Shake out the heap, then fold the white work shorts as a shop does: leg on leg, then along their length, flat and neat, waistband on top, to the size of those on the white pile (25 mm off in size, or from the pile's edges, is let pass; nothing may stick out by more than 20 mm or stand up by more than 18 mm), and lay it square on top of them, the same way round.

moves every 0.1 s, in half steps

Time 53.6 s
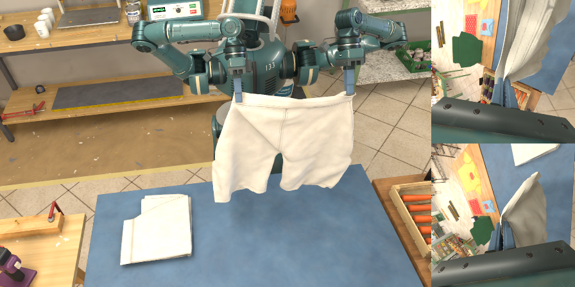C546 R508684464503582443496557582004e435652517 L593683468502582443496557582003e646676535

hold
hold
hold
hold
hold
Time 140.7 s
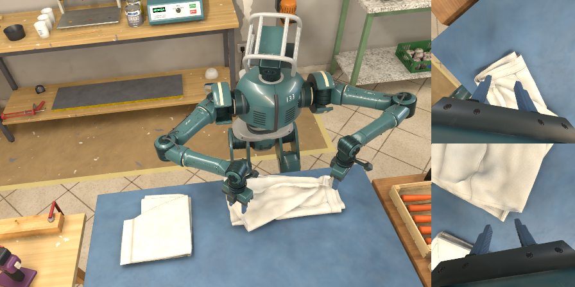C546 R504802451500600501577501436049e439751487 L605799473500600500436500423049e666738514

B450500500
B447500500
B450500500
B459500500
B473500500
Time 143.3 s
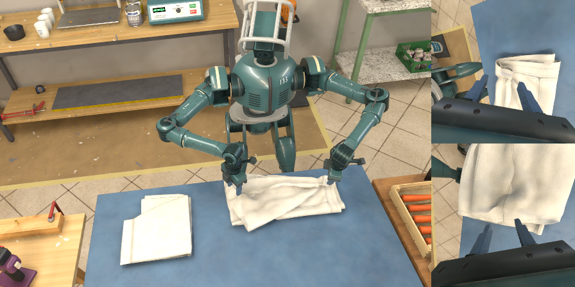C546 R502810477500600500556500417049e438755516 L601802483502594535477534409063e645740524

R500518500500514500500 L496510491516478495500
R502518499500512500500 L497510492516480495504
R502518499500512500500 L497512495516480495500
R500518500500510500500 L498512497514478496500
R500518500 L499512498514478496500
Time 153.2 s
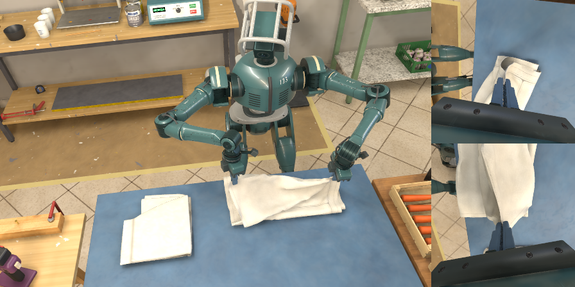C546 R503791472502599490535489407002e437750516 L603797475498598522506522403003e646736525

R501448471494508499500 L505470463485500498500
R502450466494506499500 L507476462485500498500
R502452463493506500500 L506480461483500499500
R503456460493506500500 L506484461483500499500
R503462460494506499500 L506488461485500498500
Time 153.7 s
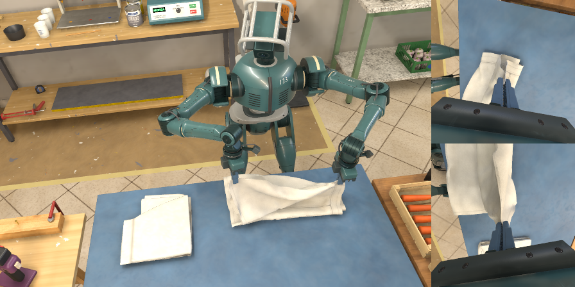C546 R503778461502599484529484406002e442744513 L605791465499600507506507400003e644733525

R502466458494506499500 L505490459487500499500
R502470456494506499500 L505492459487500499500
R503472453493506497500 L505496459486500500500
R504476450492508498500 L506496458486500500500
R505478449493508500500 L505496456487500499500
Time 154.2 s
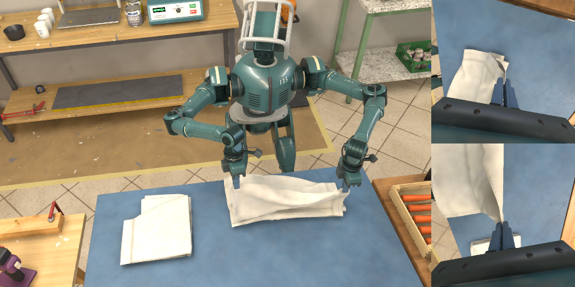C546 R504771449503598479523479405002e449740509 L606789453500600495506495400003e641733523

R504480447494506499500 L505496456486500497500
R503484453494504499500 L504498462487500499500
R504490462496504500500 L503498472490500499500
R502494473 L503498479
R501496483497502499500 L501500487497500499500
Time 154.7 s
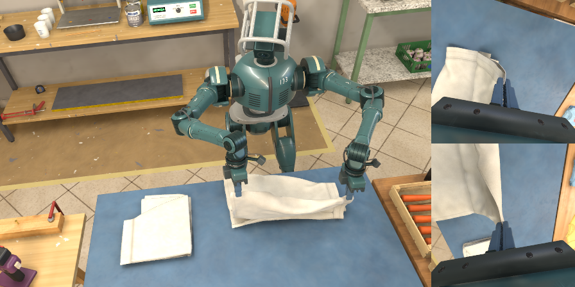C546 R505767438502597476520476405002e457738506 L607788445501599487506487401003e638734521

L501500494
R502498499
L500500500
hold
hold
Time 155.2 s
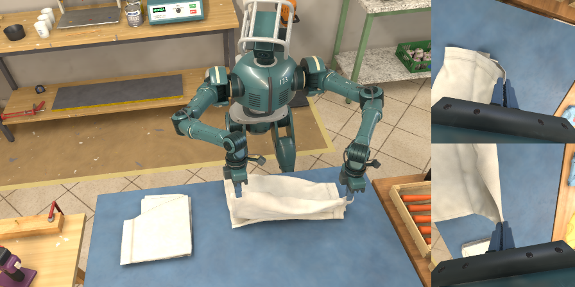C546 R505767438502597475519475405002e457738506 L607788445501599486506486401003e638734520

R499496498 L499496498
R500492496 L501494497
R501486494 L501490494
R502484492 L501486494
R502484492 L500484496
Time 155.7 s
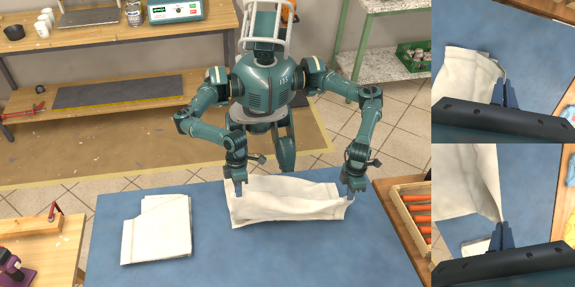C546 R505764436502597475519475405002e459736505 L607786444501599486506486401003e636733520

R502482492499500498500 L500486493
R502482492 L502486492
R499482491 L500486493
R499482491 L500486493
R502484492 L501486494
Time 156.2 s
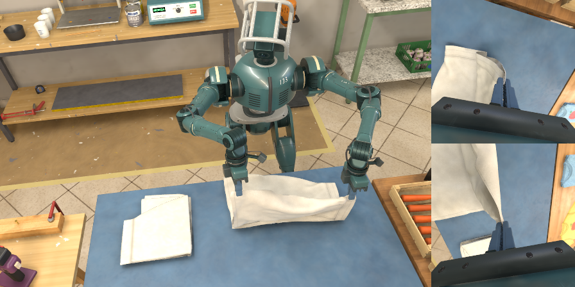C546 R506759434503597475519474405002e462733505 L607782442501599486506486401003e634732519

R503486493 L501488494
R501490494 L500492496
hold
R499498498 L500498500
hold
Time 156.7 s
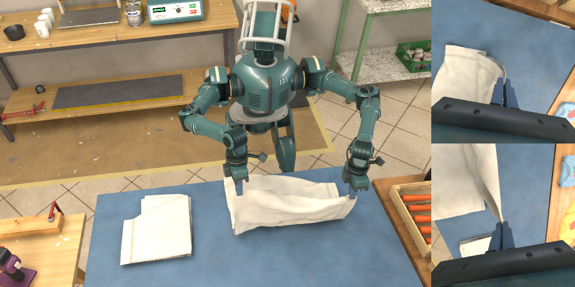C546 R506758433503597474519474405002e464732504 L607781441501599486506486401003e633732518

hold
hold
hold
hold
hold
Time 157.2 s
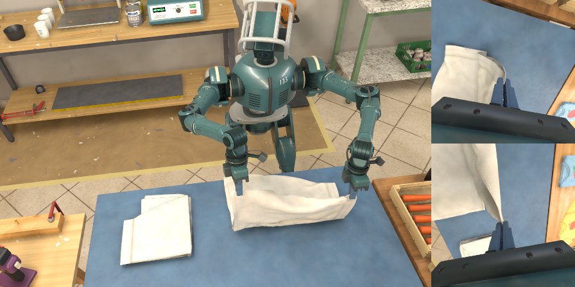C546 R506758433503597474519474405002e464732504 L607781441501599486506486401003e633732518

hold
hold
hold
hold
hold
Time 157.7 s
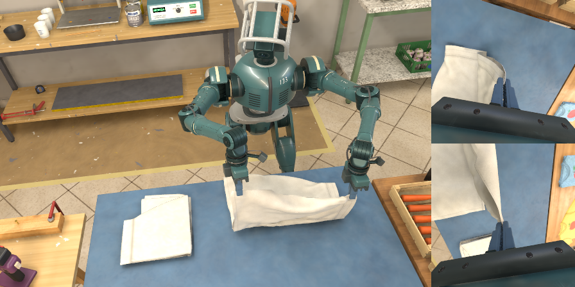C546 R506758433503597474519474405002e464732504 L607781441501599486506486401003e633732518

hold
hold
hold
hold
hold
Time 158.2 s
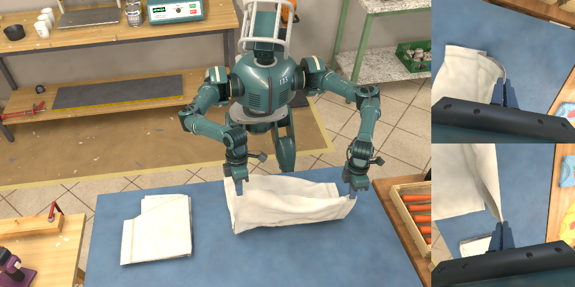C546 R506758433503597474519474405002e464732504 L607781441501599486506486401003e633732518

hold
hold
hold
hold
B501500500
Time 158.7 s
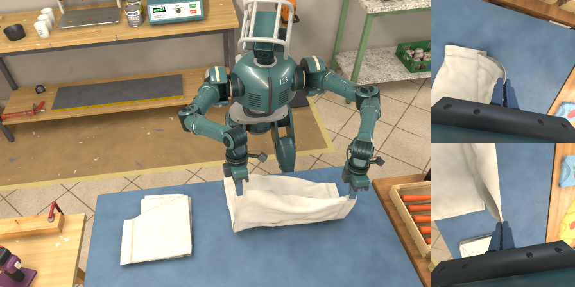C546 R506758433503597474519474405002e464732504 L607781441501599486506486401003e633732518

R500500504 L499500503 B502500500
R500500507 L500500507 B503500500
R498500511 L500500512 B505500500
R498498515 L500500514 B507500500
R497500518 L499500517 B509500500
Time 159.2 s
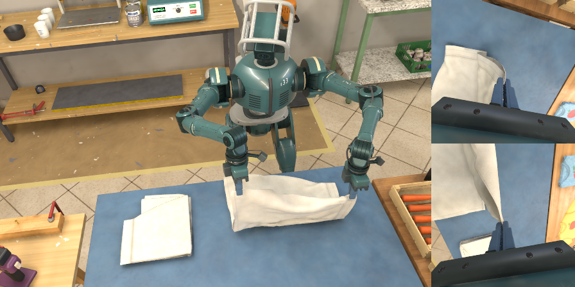C546 R506758433503597474519474405002e462732503 L607781441501599486506486401003e636731518

R499500520 L498500523 B511500500
R499500524 L499498524 B512500500
R498500527e476496511 L497500525 B513500500
R495500529 L498500530 B514500500
R496498531 L499500532 B515500500
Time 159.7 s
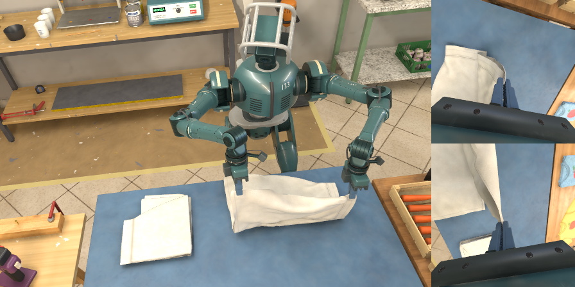C546 R506758433503597474519474405002e456733499 L607781441501599486506486401003e642730515

R499500532 L499500532 B516500500
R499500532 L496500531 B516500500
R496500531 L496498531500500500500e519490519 B516500500
R496500531 L499498532e519490519 B515500500
R496500531 L499500532 B515500500
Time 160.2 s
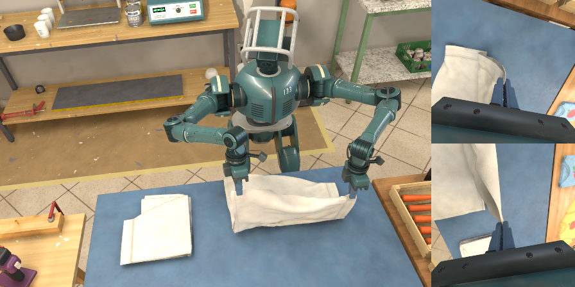C546 R506758433503597474519474405002e451733493 L607781441501599486506486401003e649728511

R498500530 L498500530 B514500500
R497500525500500500500 L497500525 B513500500
R499498524 L499500524 B512500500
R498498523 L498500523 B511500500
R499500517 L499500517 B509500500
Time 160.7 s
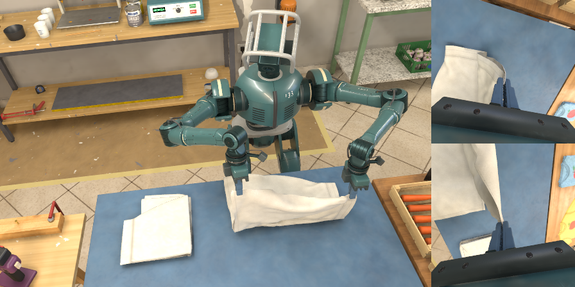C546 R506758433503597474519474405002e448734488 L607781441501599486506486401003e653728508

R499500513 L499498513 B507500500
R498500511 L500498512 B505500500
L500500507 B503500500
R499498503 L499500503
hold
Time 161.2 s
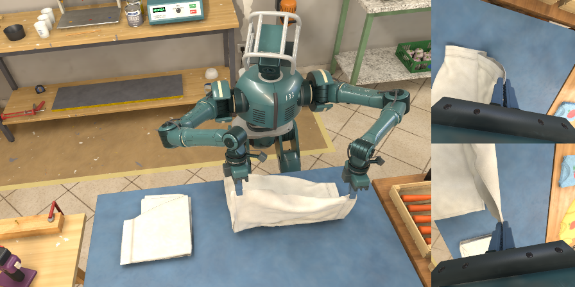C546 R506758433503597475519474405002e447734486 L607781441501599486506486401003e655728506

hold
hold
hold
R503500498 L503502493
R507500493 L504504483
R507504486 L506508468
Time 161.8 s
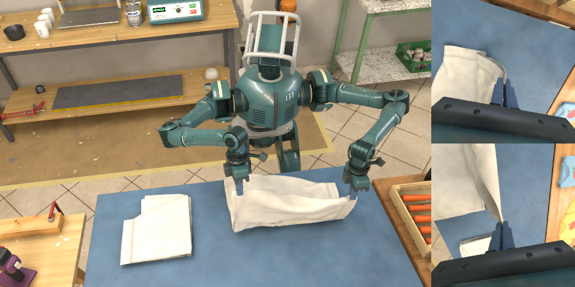C546 R506758432503597474519474405002e447734486 L608781440501599486506486401003e654728506

R506506480498500501500 L505512456
R505506475 L504518450497500499500
R507506474 L504522447
R508508476 L505526449497500499500
R511508476500500500500 L505526452496500500500
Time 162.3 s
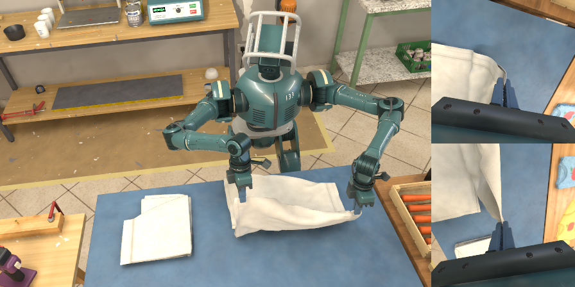C546 R508760426502597474520474405002e451734483 L609787426501599485506485401003e647732499

R511506476 L504528455494500499500
R512506478 L505530456494500499500
R512508478 L505534459
R513510480 L504538462494500499500
R516510480 L502542463493500500500
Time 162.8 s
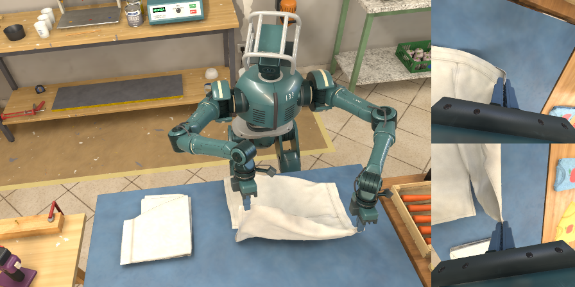C546 R512762420502597474520474405002e457735481 L610796415502598481506481402003e641738493

R517510482 L503544465493500500500
R519510481 L503546467493500500500
R519512481 L504548469492500498500
R519514481 L503548472492500498500
R519514481 L503548475493500500500
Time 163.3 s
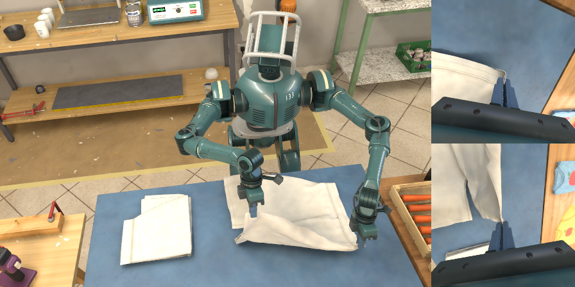C546 R516765415502597474520474405002e463736478 L611807407502597476505476403003e636745489

R518514484 L504548476493500500500
R516516485 L500544478494500499500
R511514488 L500532486
R507508493 L500520493497500499500
R503502498 L502508496
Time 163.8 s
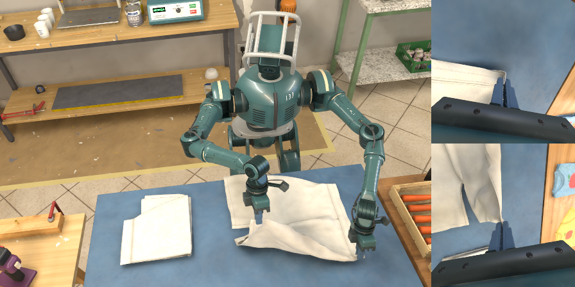C546 R520769411502597474520474405002e467737476 L611819401503596472505472404003e632752487

hold
hold
hold
hold
R502492499502500499500 L501490502
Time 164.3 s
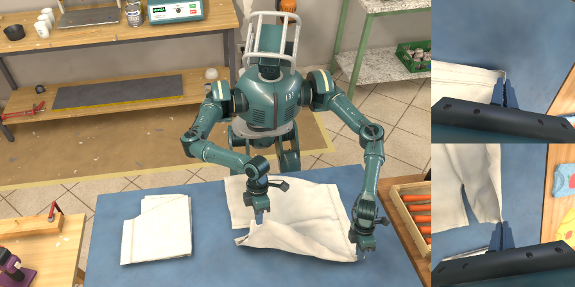C546 R521769411502596474520474405002e467737476 L611819401503596471505471404003e632752487

R503484501 L499482503500498500500
R501476502 L499476506503498501500
R497476499 L499472510506500501500
R494478499 L499472513507500500500
R494482502 L498474515507500500500
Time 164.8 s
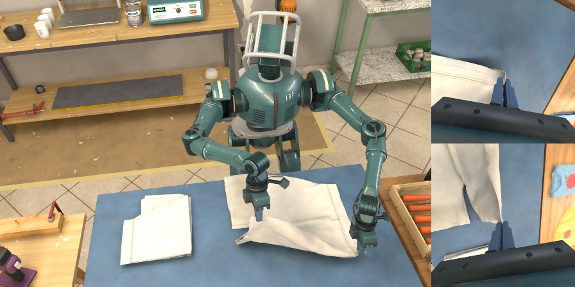C546 R520764411503597475520475405002e469734476 L611813403503597474506474404003e633749488

R494484502 L497476518508500502500
R493486504 L499478520508500502500
R494488506 L499484520507500500500
R493492504 L499488517507500500500
R497496502 L499494510
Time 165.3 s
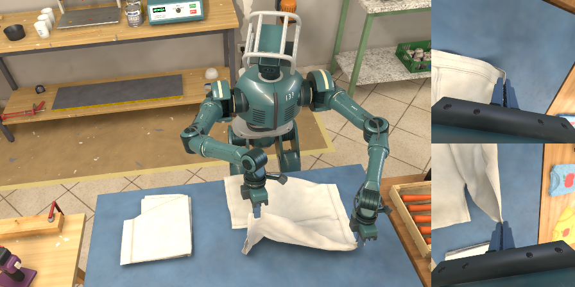C546 R518760412503597475520475405002e468733477 L611808408502598482506482402003e635745489

hold
R500498500
L501500502
hold
hold
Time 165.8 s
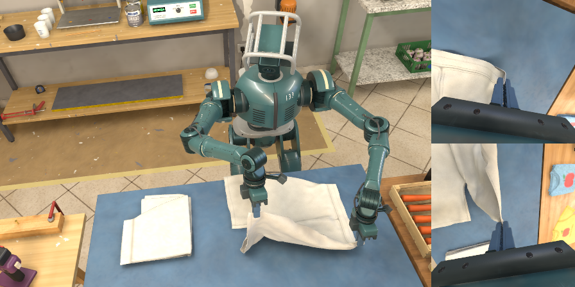C546 R518760412503597475520475405002e467733477 L611807409502598482506482402003e635745489

B499500500
B492500500
B478500500
B462500500
B452500500
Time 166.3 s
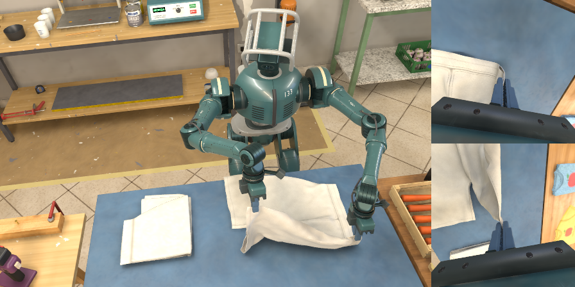C546 R518761420503597475520475405002e467733486 L610808417502598483506482402003e634745498

B451500500
B456500500
B469500500
B486500500
hold
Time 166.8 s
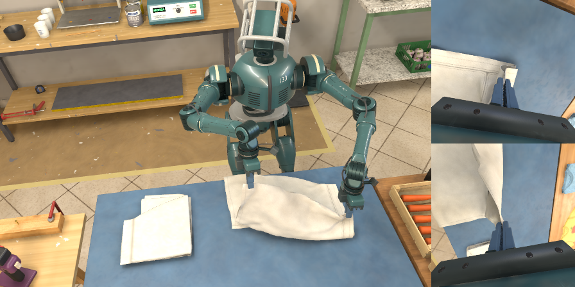C546 R516760441503597474520474405002e465733506 L608807438502598482506482402003e633745518

hold
hold
hold
hold
hold
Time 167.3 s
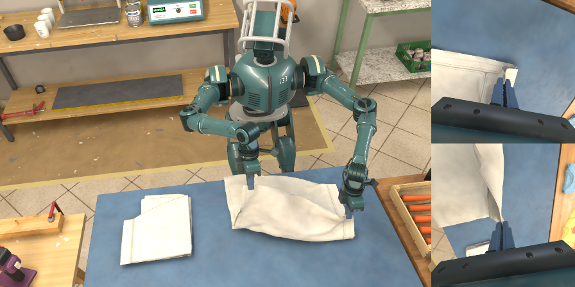C546 R516760440503597475520475405002e465733505 L608807437502598482506482402003e633745517

R500500500
hold
hold
hold
hold
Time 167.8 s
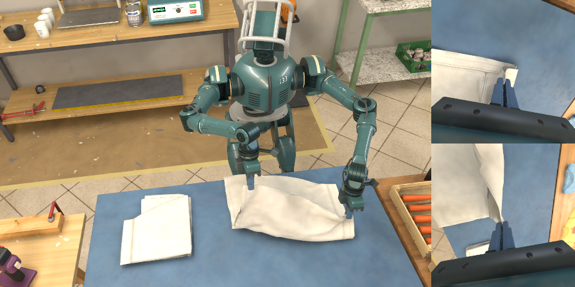C546 R516760440503597475520475405002e465733505 L608807437502598482506482402003e633745517

hold
hold
hold
hold
hold
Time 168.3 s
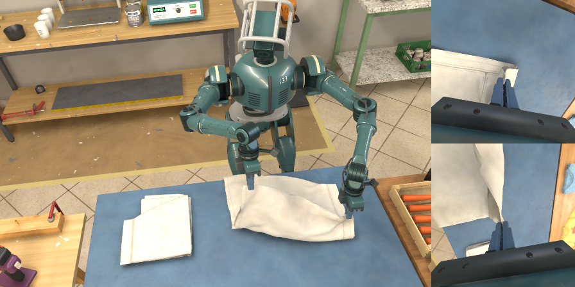C546 R516760440503597475520475405002e465733505 L608807437502598482506482402003e633745517

hold
hold
hold
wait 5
R492502503 L500500504
R487506506498500501500 L500500512
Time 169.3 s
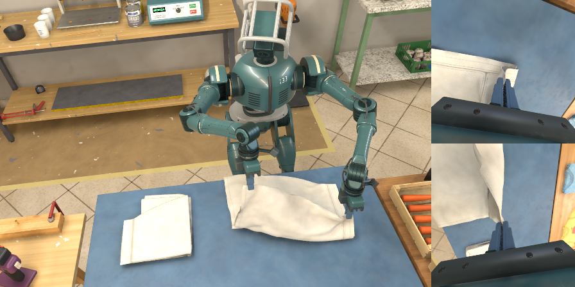C546 R515760440503597475520475405002e464733505 L608807437502598482506482402003e633745517

R485512514497500499500 L499500520496500500500
R488518522497500499500 L498500530493500500500
R485524529497500499500 L499498539492500498500
R484528534496500500500 L498498542490500499500
R483528540494500499500 L496500543490500499500
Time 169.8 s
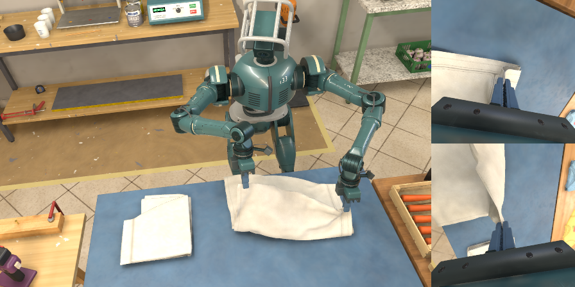C546 R511766446503596471520471406002e454737508 L608807446502597475506475403003e643742523

R485528543494500499500 L497502540490500499500
R489526545496500500500 L497502535490500499500
R490524547496500500500 L497502533490500499500
R490524547494500499500 L499502532490500499500
R490524544494500499500 L498502530490500499500
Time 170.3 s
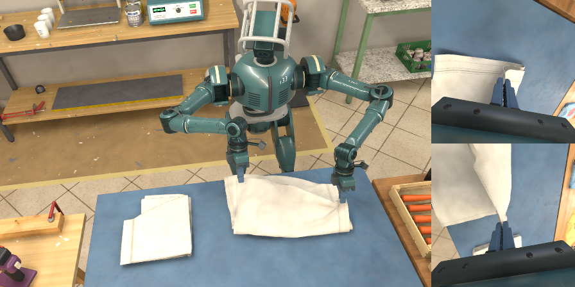C546 R508773459503594466520466408002e443742514 L607808455503594466506466406003e652741531

R490528544496500500500 L497502528492500498500
R492530543496500500500 L498504527492500498500
R491530541494500499500 L500504526493500500500
R491532541494500499500 L498504527493500500500
R491532541494500499500 L498506527493500500500
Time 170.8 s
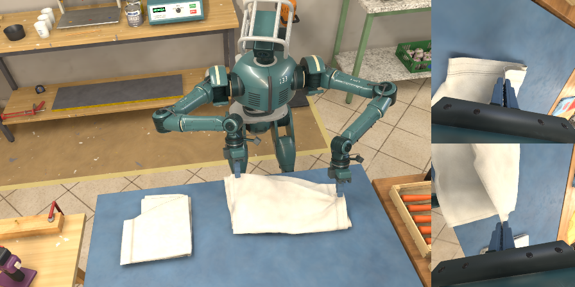C546 R506781471504592461519461410002e435746520 L606809463504591458506458409003e657741536

R493534540494500499500 L500506526493500500500e511500514
R494534539494500499500 L499506524493500497500e510496512
R493536538496500500500 L498506523492500498500
R492538536496500500500 L498508523493500500500
R494538535493500500500 L499508524493500500500
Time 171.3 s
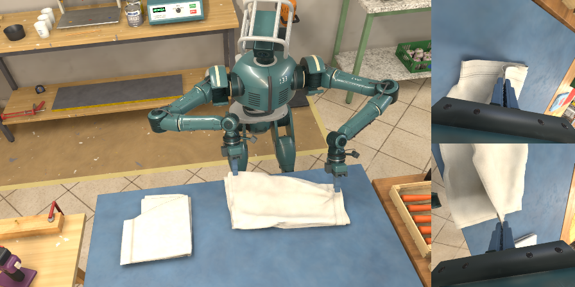C546 R504791482504590456519456412002e429751525 L606810470505587452505452413003e661742540

R494540532493500500500 L501508523492500498500
R495542529493500500500e485510517 L500510522490500499500
R495544529494500499500 L499512520490500499500
R497544528494500499500 L499510520490500499500
R496546524493500500500 L499510520490500499500e510520512
